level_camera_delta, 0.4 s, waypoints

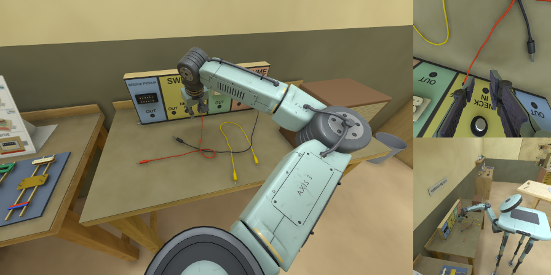R -49 369 534, -5 90 43, -87 17 -46, 28. Base. Head -2 45. Camera 484, 0 70 71, 100 0 0

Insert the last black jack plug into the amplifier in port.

R457520435481463492500 E500500
